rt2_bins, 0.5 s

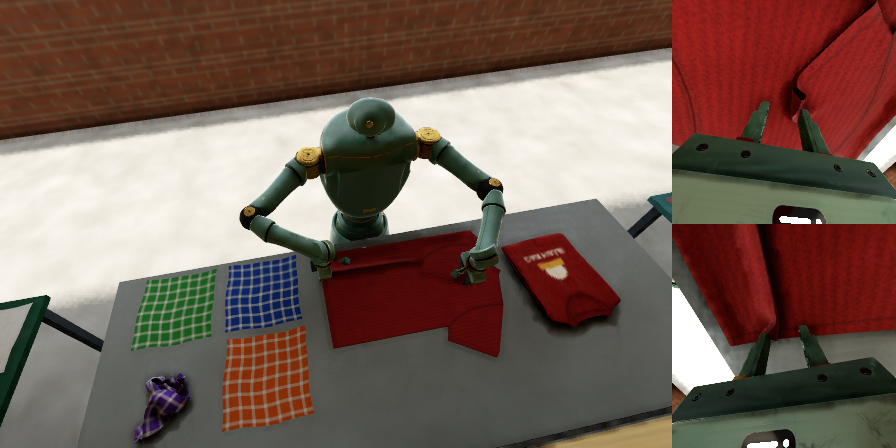R 451 -267 830, -19 -1 -98, 98 -1 -19, 42. L 590 249 835, -18 1 -98, -98 1 18, 42. Base. Camera 1105 -306 1955, -61 10 -78, 20 98 -4

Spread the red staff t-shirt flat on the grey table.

0 155 128 142 129 104 128 158 147 127 141 128 104 128 159 128 128 128
